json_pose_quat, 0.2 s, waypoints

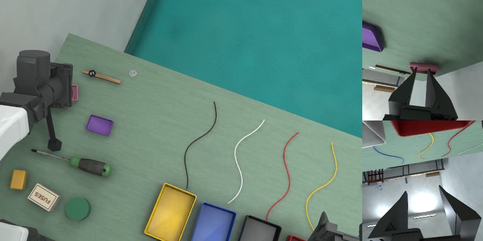R 352 -300 123, 93 5 -38, -6 100 -3, 75. L 420 381 16, 56 12 -82, -23 97 -1, 26. Camera 236 1 975, 23 9 -97, 36 -93 0
{"right": {"position": [0.352, -0.300, 0.123], "rotation": [0.558, -0.034, 0.829, 0.006], "gripper": 0.075}, "left": {"position": [0.420, 0.381, 0.016], "rotation": [0.299, -0.111, 0.947, 0.028], "gripper": 0.026}}

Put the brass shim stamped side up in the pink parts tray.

{"left": {"gripper": 0.032}}
